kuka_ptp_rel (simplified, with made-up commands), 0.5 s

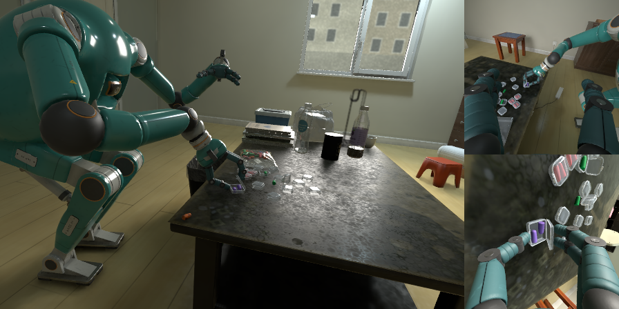R joints 70 61 -48 121 -158 68 -119, 586 -153 35, 62 16 -77, 74 19 64, 36, tips 0 -27 145, 12 27 147, -12 27 146. L joints 59 51 16 114 -64 81 -129, 502 149 326, 4 -97 -24, -100 -5 4, 126, tips 0 75 145, 12 -74 147, -12 -74 147. Torso joints 136. Camera 577 -879 337, 0 96 -29, 100 2 7

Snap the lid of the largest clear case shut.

R: PTP_REL {A1 -1.44, A2 -0.04, A3 -0.17, A4 0.72, A5 -2.90, A6 -0.65, A7 1.05}
R: GRIP(27.4)
R: SET_thumb({thumb_x 0.0, thumb_y 4.0, thumb_z -1.1})
R: SET_index({index_x 0.0, index_y -2.9, index_z -1.1})
R: SET_middle({middle_x 0.0, middle_y -2.6, middle_z -1.1})
